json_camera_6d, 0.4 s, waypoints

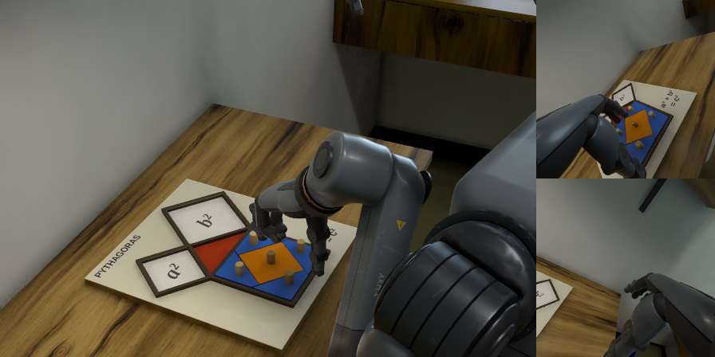R 86 -276 1226, 0 83 56, -78 -36 52, 96, tips 17 -13 122, 29 106 124, 6 107 125, -18 107 121. L 34 92 1101, -2 82 58, 65 45 -61, 84, tips 17 3 124, 28 -97 125, 6 -97 125, -13 -40 67. Camera 1582, 0 -83 -56
{"right": {"position": [0.086, -0.276, 1.226], "rotation": [-0.632, 0.434, -0.643, -0.775, -0.355, 0.522], "gripper": 0.096, "thumb": [0.017, -0.013, 0.122], "index": [0.029, 0.106, 0.124], "middle": [0.006, 0.107, 0.125], "ring": [-0.018, 0.107, 0.121]}, "left": {"position": [0.034, 0.092, 1.101], "rotation": [0.759, -0.364, 0.540, 0.651, 0.448, -0.613], "gripper": 0.084, "thumb": [0.017, 0.003, 0.124], "index": [0.028, -0.097, 0.125], "middle": [0.006, -0.097, 0.125], "ring": [-0.013, -0.040, 0.067]}}

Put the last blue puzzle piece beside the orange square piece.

{"right": {"position": [0.086, -0.275, 1.226], "rotation": [-0.632, 0.434, -0.642, -0.775, -0.355, 0.522], "gripper": 0.096, "thumb": [0.017, -0.013, 0.122], "index": [0.029, 0.106, 0.124], "middle": [0.006, 0.107, 0.125], "ring": [-0.018, 0.107, 0.121]}, "left": {"position": [0.033, 0.077, 1.090], "rotation": [0.814, -0.320, 0.484, 0.580, 0.463, -0.670], "gripper": 0.096, "thumb": [0.017, 0.013, 0.122], "index": [0.029, -0.105, 0.124], "middle": [0.006, -0.107, 0.125], "ring": [-0.013, -0.040, 0.067]}}
